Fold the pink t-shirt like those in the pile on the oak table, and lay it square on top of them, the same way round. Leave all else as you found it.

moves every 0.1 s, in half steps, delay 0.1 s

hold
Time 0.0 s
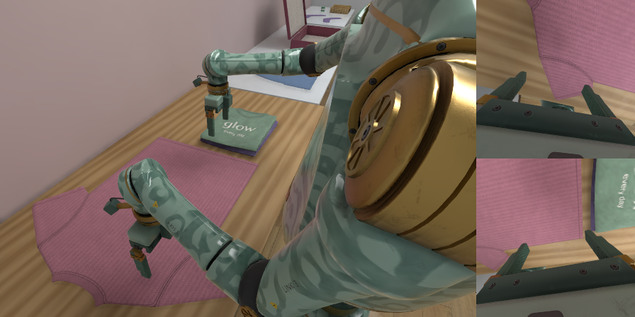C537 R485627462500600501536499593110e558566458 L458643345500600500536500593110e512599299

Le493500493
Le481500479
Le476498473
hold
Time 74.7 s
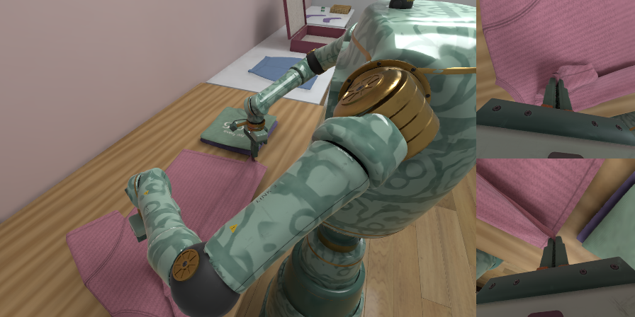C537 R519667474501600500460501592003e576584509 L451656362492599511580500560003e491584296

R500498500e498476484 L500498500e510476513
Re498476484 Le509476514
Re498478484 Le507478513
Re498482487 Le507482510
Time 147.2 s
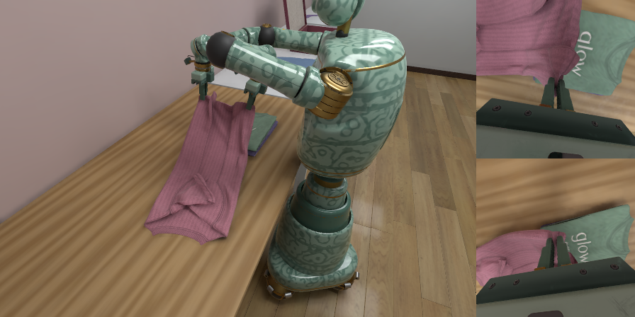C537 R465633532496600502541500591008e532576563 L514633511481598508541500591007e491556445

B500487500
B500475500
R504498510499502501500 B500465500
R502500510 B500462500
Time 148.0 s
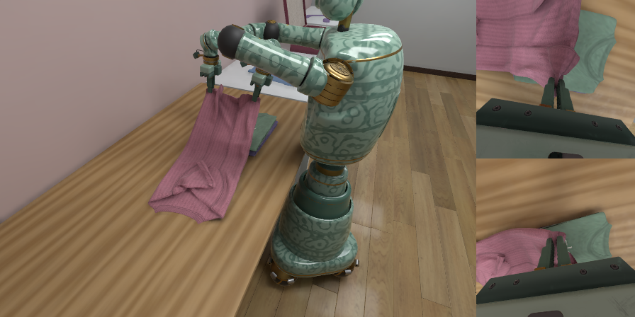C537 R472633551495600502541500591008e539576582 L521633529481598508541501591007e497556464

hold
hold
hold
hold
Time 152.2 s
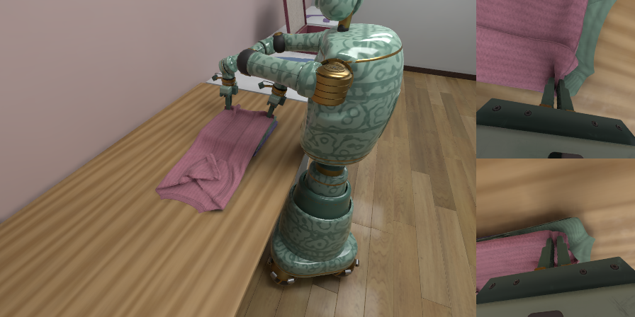C537 R492667574500600500538501592008e554594608 L542667554478597509538500592007e512582499

L501502501
hold
hold
R503502503500500500510 L501502504501500499500
R504504507500500500520 L503502508501500499521e501516499
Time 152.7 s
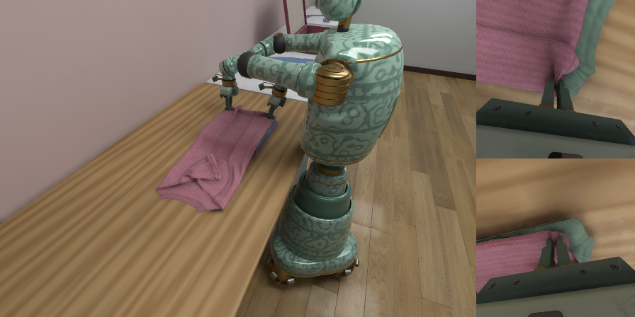C537 R492668574500600499538501592008e554595608 L542668554478597509538500592007e512585499

R506504514501500499500 L506502514e504518501
R506502517501500499518 L506502517500500500527e509512508
R507502518 L507500518e510512510
R509500517500500500510 L507500518500500500510e510516507
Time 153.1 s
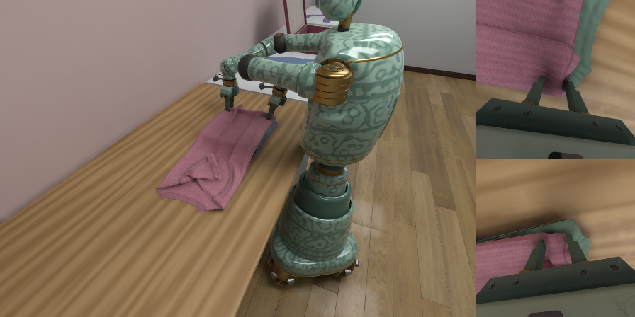C537 R493668577500600500538500592045e555595609 L543669557478597509538500592045e513587499

R507498515 L507498515e509512506
R506496511 L506496511
R504488507 L504488507
R501480504 L503480503501500501503
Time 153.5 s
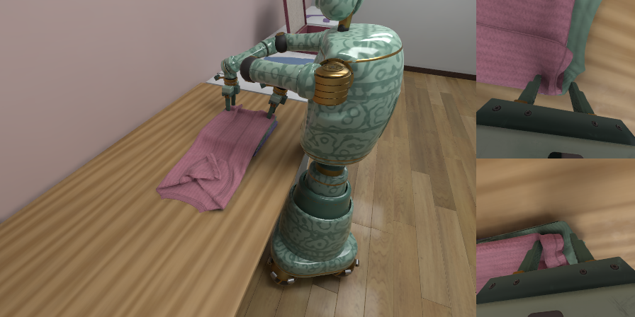C537 R494668580500600500538500592056e557595611 L544668560478597509538500592055e515589501

R501476501 L501476501
R500476500500500500503 L501478501
R500478500 L500478500
R500480497 L499480496
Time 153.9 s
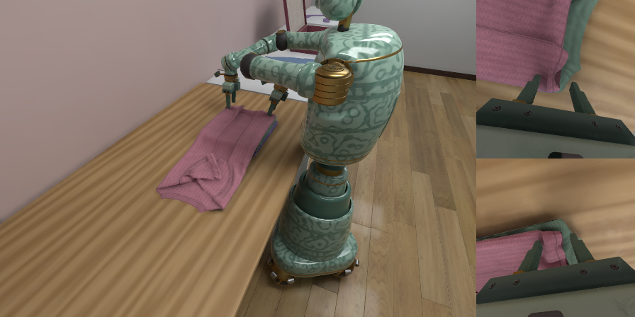C537 R495664581500600500538500592059e558592612 L544664561478597510538500592058e515586501

R500480494 L500480494
R498480493 L500480494
R498480493 L497480494
R497480492 L497482492
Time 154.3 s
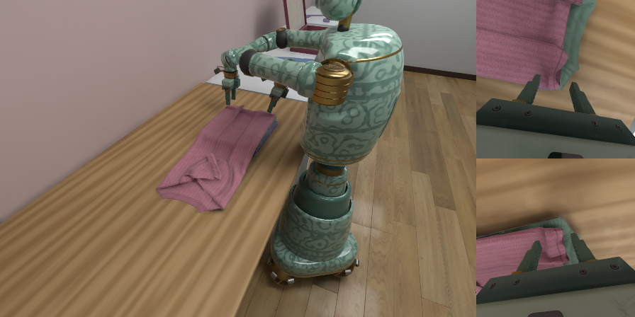C537 R494660580500600500538500592058e557590612 L544659560478597510538500592058e514583501

R497482492 L497482492
R497484492 L497484492
R498486493 L498488493
R498490493 L498490493
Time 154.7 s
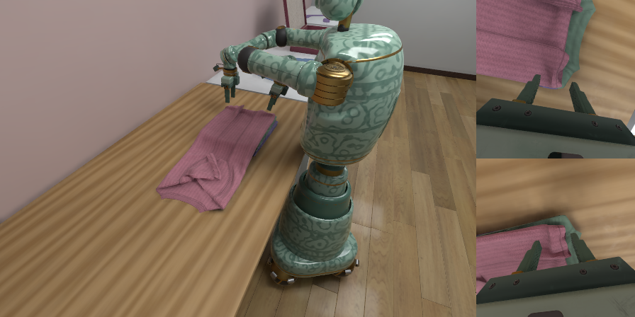C537 R494656578500600500538500592058e556588612 L543656558478597510538499592058e513580499

R499494496
hold
hold
hold
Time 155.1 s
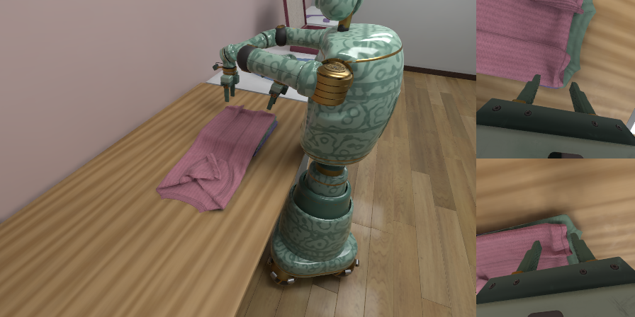C537 R493654578500600500538500592058e556587611 L543655557478597510538500592058e512579498

B500502500
B500508500
B500517500
L499498496 B500527500
B499536500
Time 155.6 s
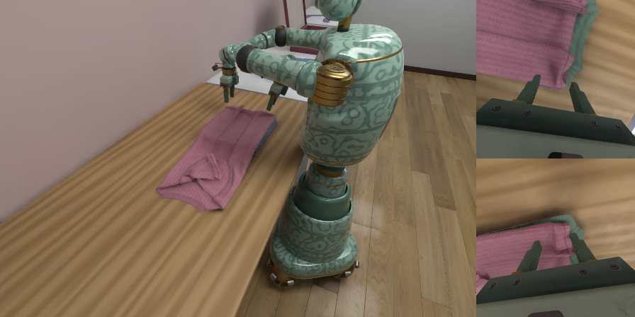C537 R492655575500600500538500592058e555587608 L542655554478597509538500592058e511579495

B499543500
B499550500
B499556500
B499560500
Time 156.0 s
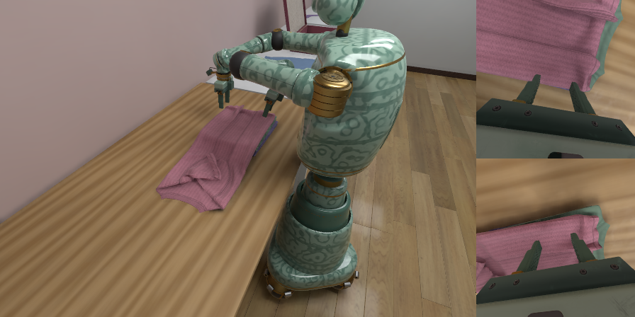C537 R486654557500600500538500592058e548587590 L535654537478597509538500592058e505579478

B500563501
B499565501
B499565500
B499563500
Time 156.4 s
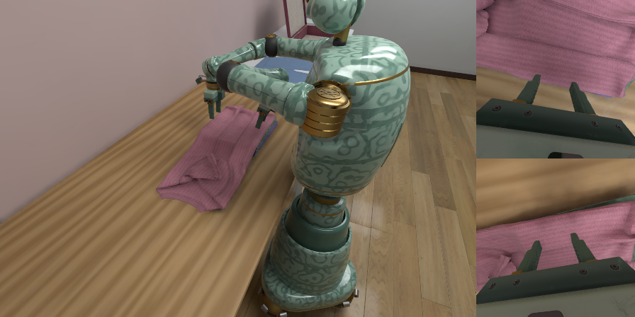C537 R476655531500600500538500592058e539587565 L526655511478597510538500593058e495579452

B499560500
B499556500
B500551500
B500545501
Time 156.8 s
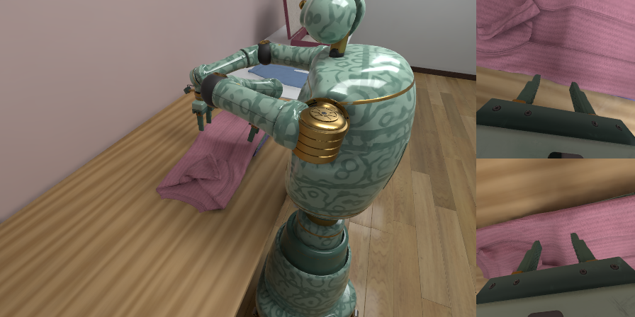C537 R467654506500600500538500592058e530587540 L517654486478597510538499592058e486579428

B499537501
B499527500
B500518500
B500509500
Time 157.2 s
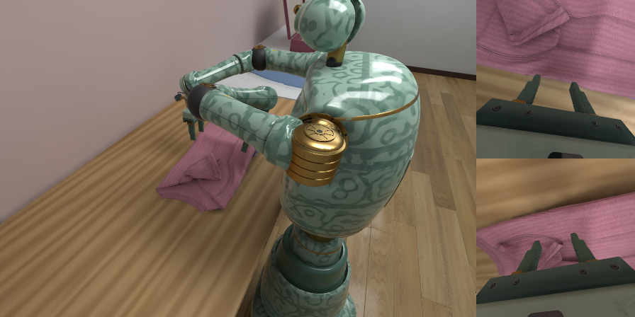C537 R461654491500600500538500592058e524587525 L511654471478597510538499593058e481579412

hold
hold
hold
hold
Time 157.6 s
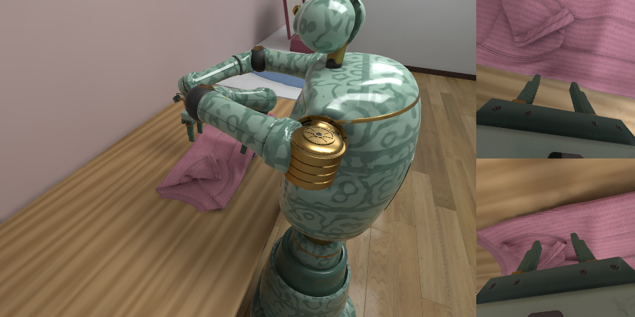C537 R461654489500600500538500592058e523587523 L510654469478597510538500593058e480579410

R488500477500504500497 L488500477500496500500
R478500456500508500500 L478500456500494500496
R470502434500510500497 L468502435499492499500
R462502424501512501496 L461504423499488499493
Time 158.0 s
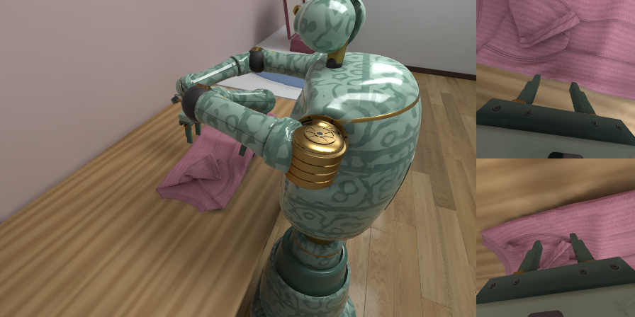C537 R458655485500600500541500591055e520587519 L508655464477597509536500593058e477578407

R461506420501512501500 L461506420499486499500
R461508423500512500497 L462508421499488499500e461498434
R464510425500514500500 L464510425499488499500e465504435
R465512430500514503500 L465514427499486499496
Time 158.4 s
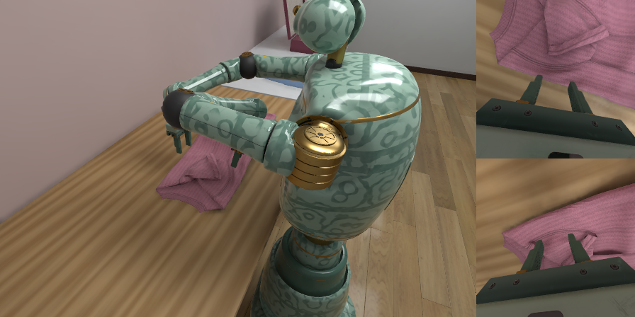C537 R450656468501600500549499587048e511588504 L500656448478597507527499596051e468576393

R467518431500514503500 L468520430499486499500
R468526435499514501500 L471526432499486499500
R470540437500516500500 L471538435499484499500
R470552442501516501497 L473550439499484499500
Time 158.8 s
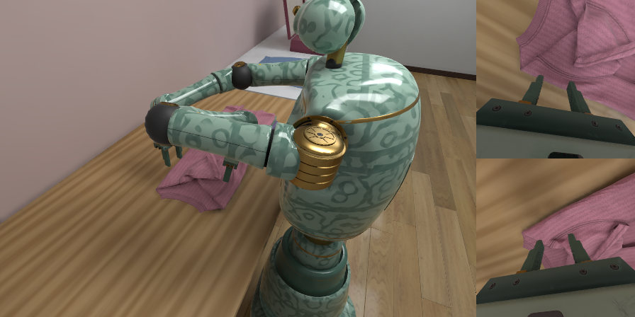C537 R443660453501600500558500581048e505592487 L493660432478598504517499598047e462577379

R474552452500514503500 L478550451499486499500
R481542465500510503500 L485540463499490499497
R491522483 L494522480
R497506494 L499506493
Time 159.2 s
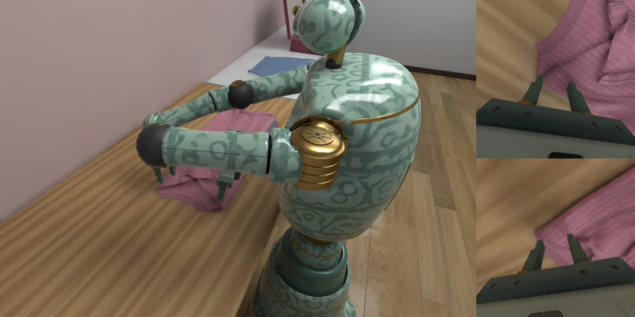C537 R437671442501600500566500575045e504599463 L488671422480598501507500600044e460584369

R499502501
hold
hold
hold
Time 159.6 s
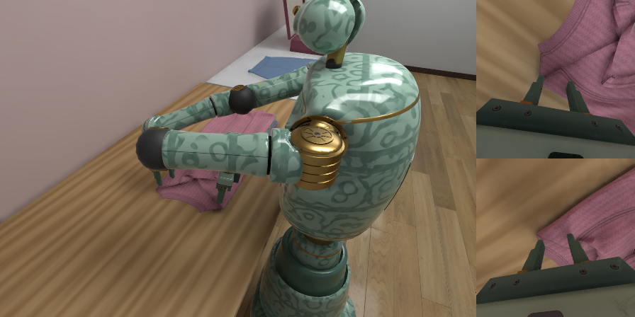C537 R437672442500600500566500575045e505600459 L487671421480598501507500600044e460585369

hold
hold
hold
R501504499e500508497 L500504500
R501516499e500528508 L500514500e497512503
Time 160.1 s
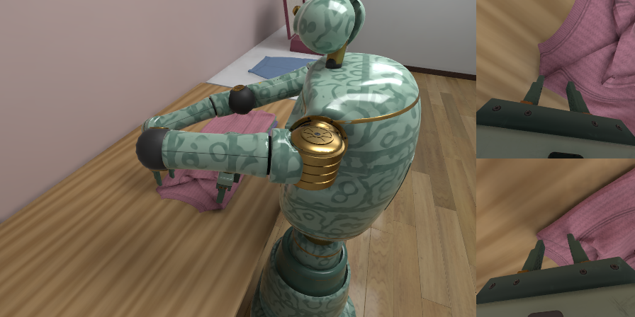C537 R437672442500600500566500575045e505600459 L487671421479598501507500600044e460585369

R501524499e499550518 L501522499e493516507
R499516501e503556514 L500518500e494508509
Re507540499 Le497496509
hold
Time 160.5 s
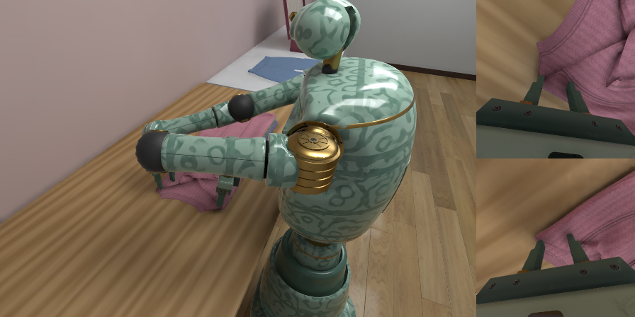C537 R437676442501600500567500575045e505608462 L487675421480598501507500600044e459587370

R501498499
hold
L500498500
L501500501
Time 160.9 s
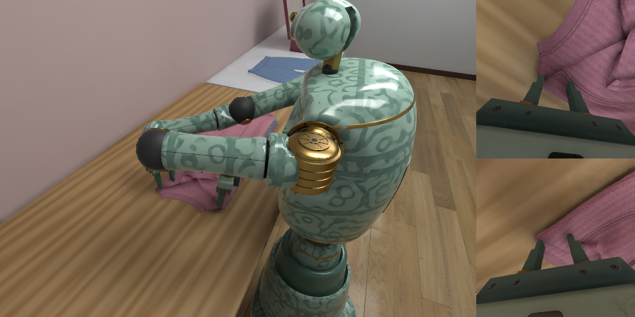C537 R437676442500600500567500575045e506610461 L487675421480598501507500600044e459586371

R500502503 L501504501
R499504504 L500506500
R497504506 L500508500501500501500
R499504504 L501506501
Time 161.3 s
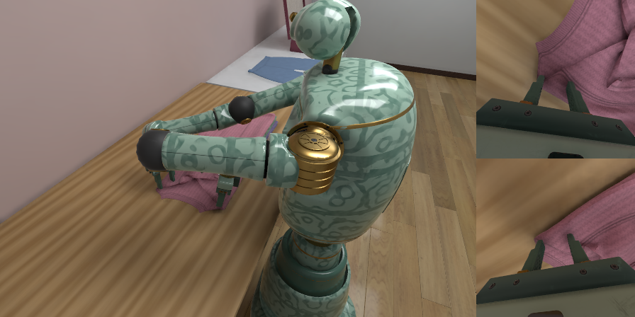C537 R436676443500600500567500575045e506609460 L487676421479598501507500600044e459587371

R499502501 L501502501
L500500500
hold
hold
